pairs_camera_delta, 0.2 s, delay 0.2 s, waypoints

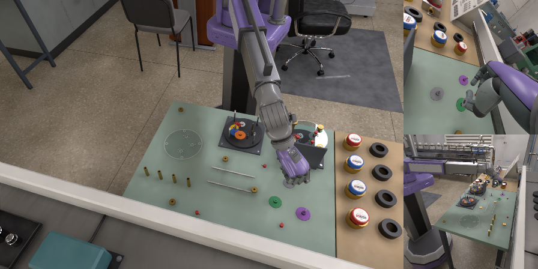R 285 137 835, -1 66 76, 65 58 -49, 0, tips 18 34 104, 18 62 104, 6 36 87, -9 31 78, -18 32 70. Base. Camera 852, -4 -63 -77

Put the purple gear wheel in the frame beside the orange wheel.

position x=+45 y=+95 z=+1 rotation rx=+1.9 ry=+18.7 rz=+18.7 grip=-1 thumb thumb_x=+0 thumb_y=+0 thumb_z=+0 index index_x=+0 index_y=-1 index_z=+0 middle middle_x=+0 middle_y=+0 middle_z=-1 ring ring_x=+0 ring_y=+0 ring_z=-1 little little_x=+0 little_y=+0 little_z=+0 | base forward=+0 left=+0 turn_left=+0.0
